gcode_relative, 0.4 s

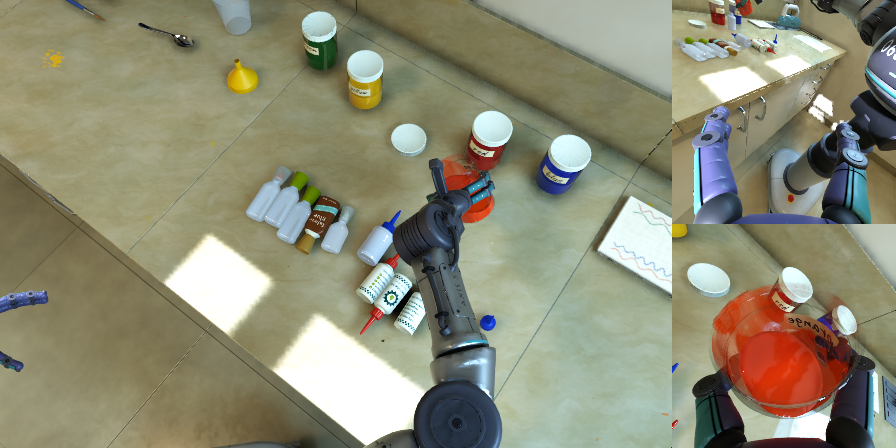R 425 -515 121, 64 -51 -57, -17 -82 55, 49, tips 0 -29 94, 8 30 96, -8 33 97. L 302 106 123, -20 -92 -33, -97 14 20, 83, tips 0 50 96, 8 -49 97, -8 -49 97. Camera 66 -311 840, 41 -2 -91, -13 -99 -4

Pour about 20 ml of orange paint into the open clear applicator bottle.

T1 G91 G1 X-9.6 Y86.5 Z12.3 A9.8 B-2.7 C8.1 S33.9
T2 G91 G1 X0.0 Y-0.1 Z0.0
